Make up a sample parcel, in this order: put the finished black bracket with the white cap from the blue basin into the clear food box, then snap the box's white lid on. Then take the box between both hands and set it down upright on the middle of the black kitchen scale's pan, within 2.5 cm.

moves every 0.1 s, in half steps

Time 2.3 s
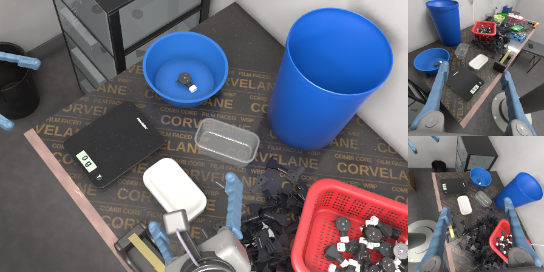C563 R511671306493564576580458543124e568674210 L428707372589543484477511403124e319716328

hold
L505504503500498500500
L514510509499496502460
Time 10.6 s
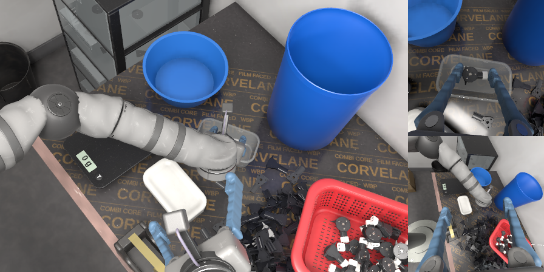C563 R511671306493564576580458543124e568674210 L537775384520580557594500467060e448685351

L498540499
L500524500500500500512
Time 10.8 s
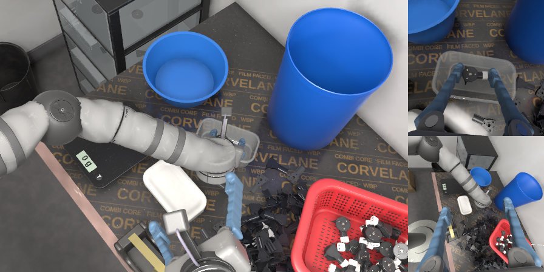C563 R511671306493564576580458543124e568674210 L537778384520580557594500467060e449688350

hold
hold
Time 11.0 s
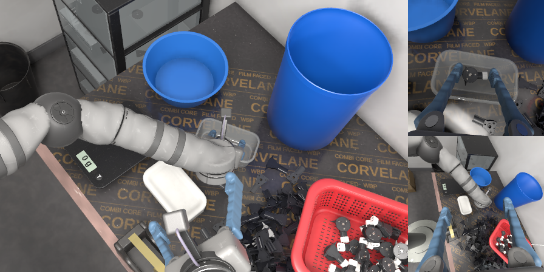C563 R511671306493564576580458543124e568674210 L537779384520580557594500467072e449689350

hold
hold
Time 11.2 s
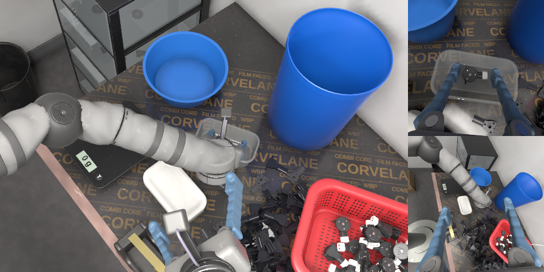C563 R511671306493564576580458543124e568674210 L537779384520580557594500467073e449689350

hold
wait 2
L500488500501504498500
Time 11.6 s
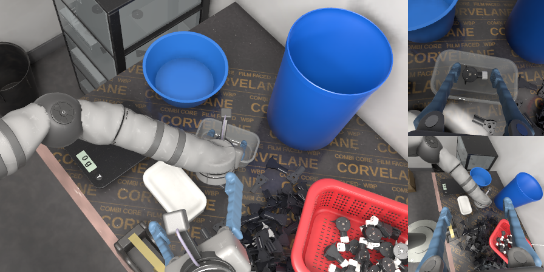C563 R511671306493564576580458543124e568674210 L537779384520580557594500467073e449689350

L500472500501510498500
L502442501502520496500
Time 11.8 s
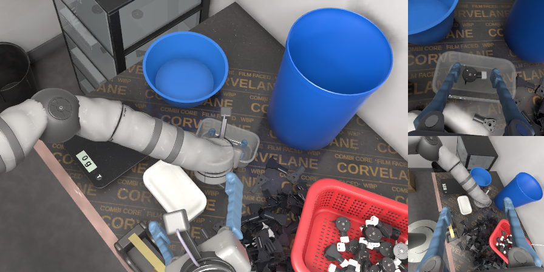C563 R511671306493564576580458543124e568674210 L537776384522579556593499464073e448688351

L502418501501528494500
L503394497502538492500
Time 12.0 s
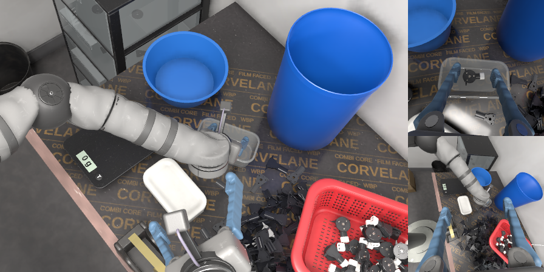C563 R511671306492564576580458543124e568674210 L537771384527579555591498458073e445683355

L500384496500542491540
L498394490501546489540
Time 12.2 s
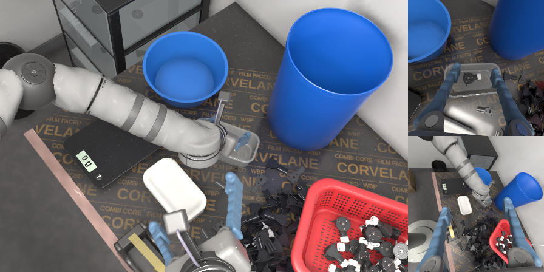C563 R511671306492564576580458543124e568674210 L537761384535578552585496448073e439677361

L492414485501548489540
L487446476501550489540
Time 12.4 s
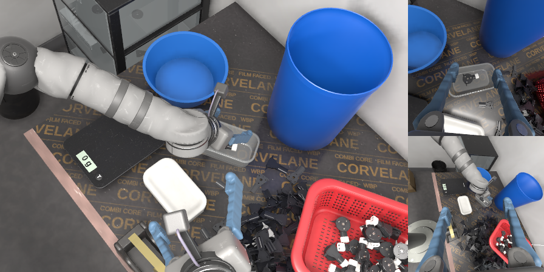C563 R511671306492564576580458543124e568674210 L537752383547576546575493434094e432672366

L481472469502550490540e417486541
L477496465502550490517e420502536
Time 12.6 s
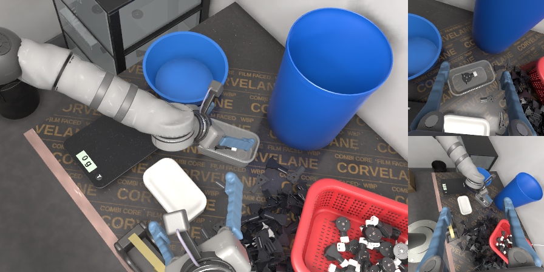C563 R511671306492564576580458543124e568674210 L535750380555574539565492424124e425671370

L474510461501548489500e422512530
L472518461501548489500e424520526
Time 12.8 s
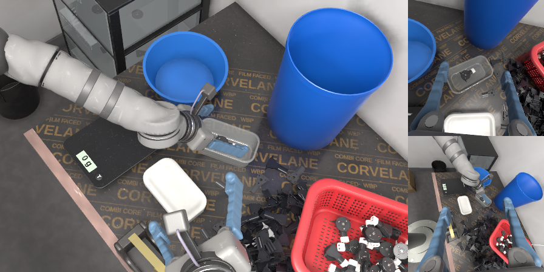C563 R511671306492564576580458543124e568674210 L533750378560573533556491418124e418671373

L470520460501548489500e428522522
L470522460501550489500e432518519
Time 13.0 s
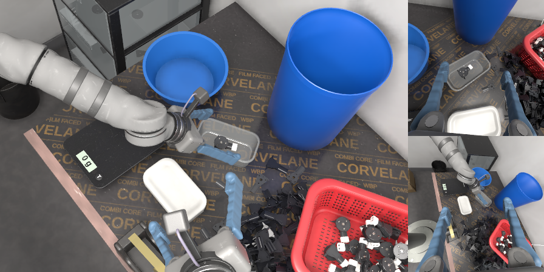C563 R511671306492564576580458543124e568674210 L530752374568570523541490409124e412673375

L470522460501550489500e438514515
L470520460501550487500e448506511
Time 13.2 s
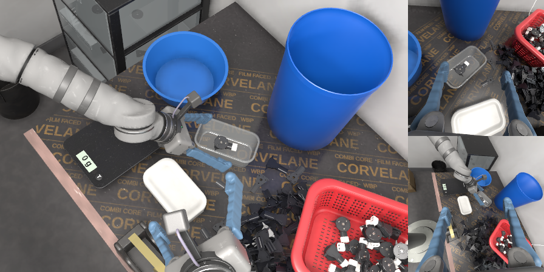C563 R511671306492564576580458543124e568674210 L528754370573568513527489404124e407674376

L469520457501548487500
L469520457501548489500
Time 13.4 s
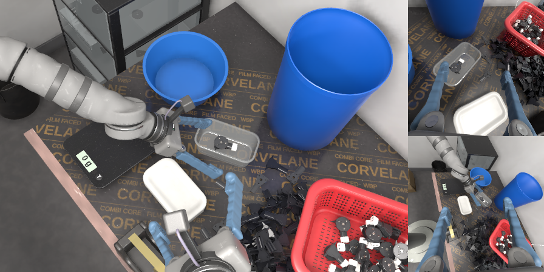C563 R511671306492564576580458543124e568674210 L525756367576565503513489401124e403675377

L468520459501550489500
L470518460501550489500
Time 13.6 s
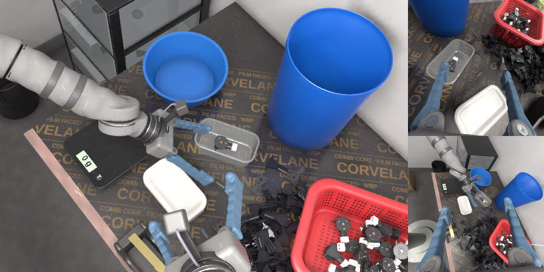C563 R511671306493564576580458543124e568674210 L523757363578562492499489401124e402673377

L468518461501548489500
L468516459501548489500
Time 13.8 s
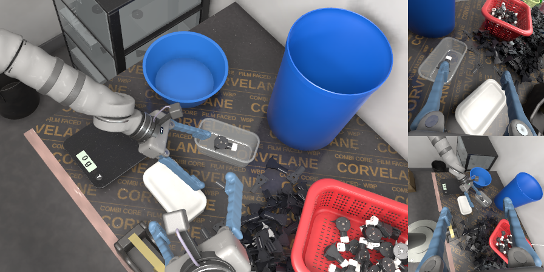C563 R511671306493564576580458543124e568674210 L521758361578560484488490401124e403669377

L468518461502548490500
L467518458502550490500
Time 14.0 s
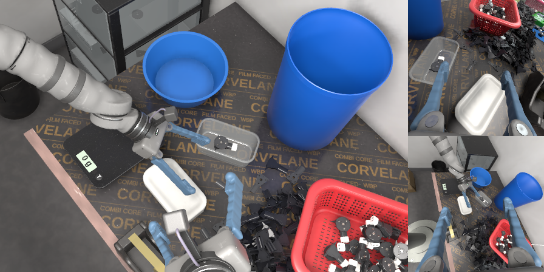C563 R511671306493564576580458543124e568674210 L518760357577558474474491404124e406665377

L467520458502550490500
L465520457501550489500
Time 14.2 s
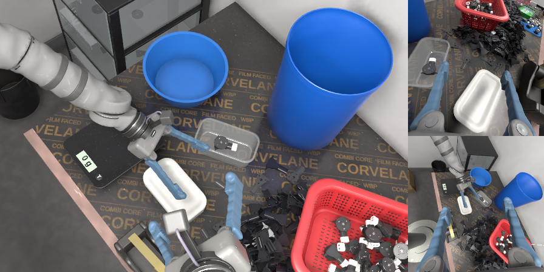C563 R511671306493564576580458543124e568674210 L515761354575556464461493408124e409664376

L464520459501550489500
L464522459502550490500
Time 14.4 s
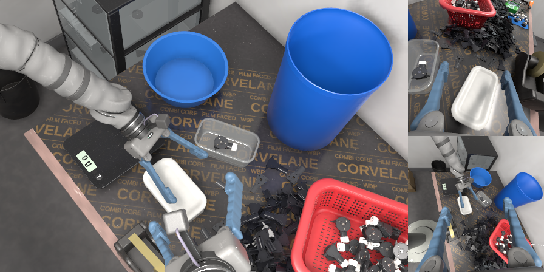C563 R511671306493564576580458543124e568674210 L513763351571553454448495415124e411665375

L468526461502548490500
L477540469502544492500
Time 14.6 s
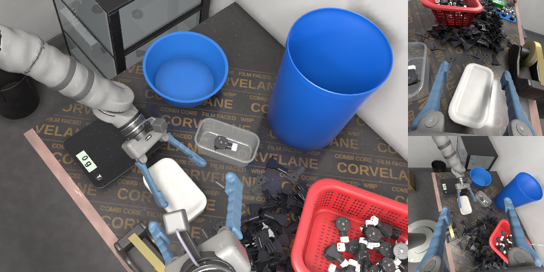C563 R511671306493564576580458543124e568674210 L509765347564551442434498425124e414667374

L484550482501538494500
L491544491500526496500
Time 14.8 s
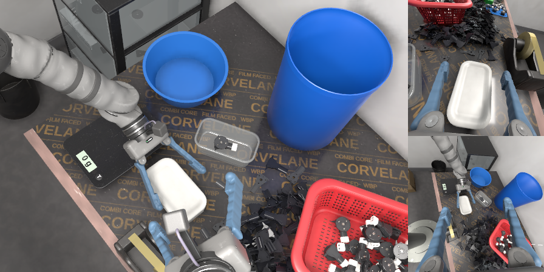C563 R511671306493564576580458543124e568674210 L508770345558550436426499433124e417671373

hold
hold
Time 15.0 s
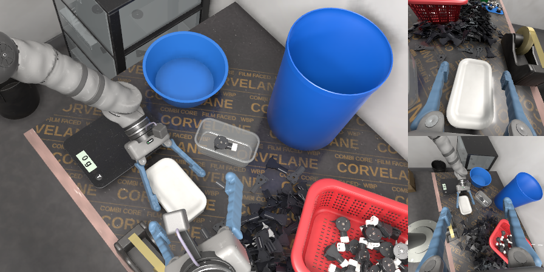C563 R511671306493564576580458543124e568674210 L507772345556550434424500435124e419675372

hold
hold
L500504500
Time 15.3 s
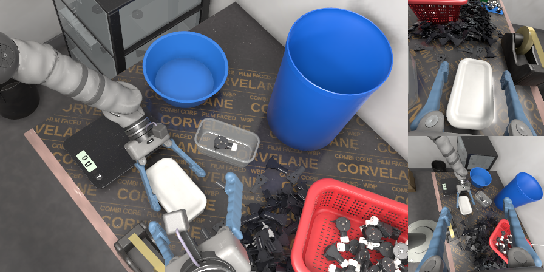C563 R511671306493564576580458543124e568674210 L507772345556550434424500435124e420675372

L500508500
L500516500
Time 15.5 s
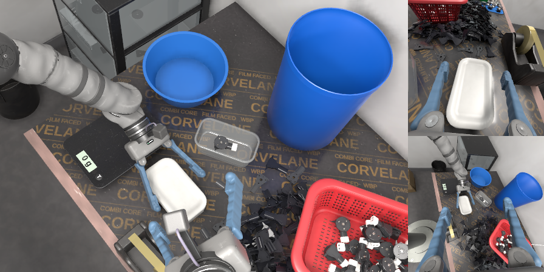C563 R511671306493564576580458543124e568674210 L507773345556550434424500435124e420676372

L501522498
L501530498
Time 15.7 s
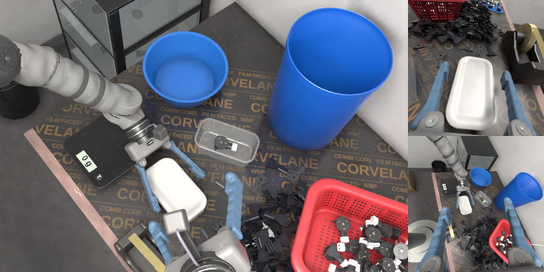C563 R511671306493564576580458543124e568674210 L507774345556550434424500435124e420677372

L501534498
L502530501
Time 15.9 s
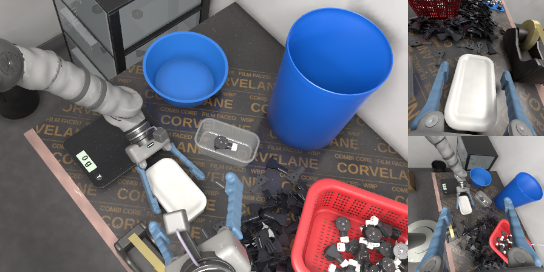C563 R511671306493564576580458543124e568674210 L508777345556550434424500435124e421679371

L500524500
hold
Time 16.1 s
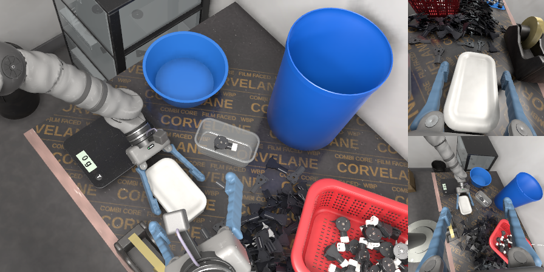C563 R511671306493564576580458543124e568674210 L508779345556550434424500435124e421681370

hold
L500502500
L500500500500500500461
hold
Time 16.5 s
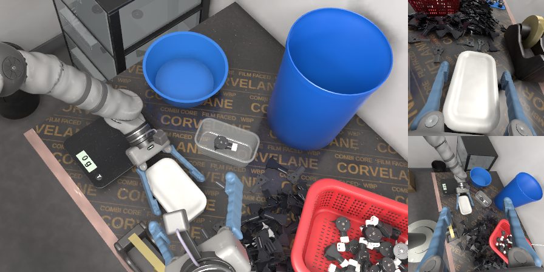C563 R511671306493564576580458543124e568674210 L508780345556550434424500435124e421682370

L500500500
hold
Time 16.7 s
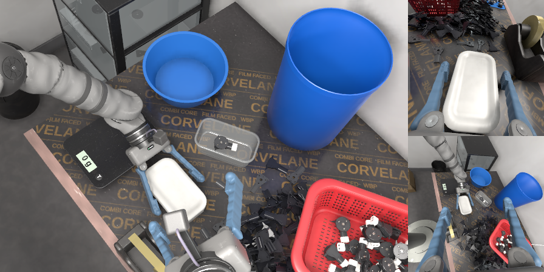C563 R511671306493564576580458543124e568674210 L508780345556550434424500435123e421682370

hold
hold
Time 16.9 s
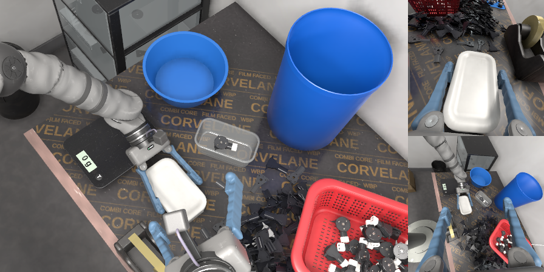C563 R511671306493564576580458543124e568674210 L508780345556550434424500435105e421682370

hold
hold
R501512503499500502500 L500486500502496501500
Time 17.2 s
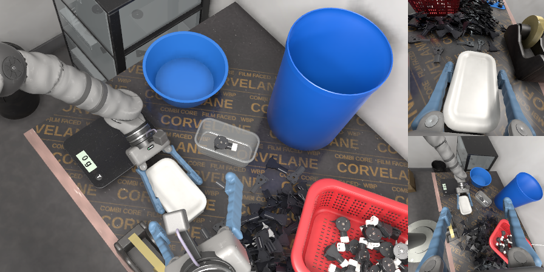C563 R511671306493564576580458543124e568674210 L508780345556550434424500435105e421682370

R504526506500502504460 L502468501501492503500
R508554515500504509460 L503436503500486504500
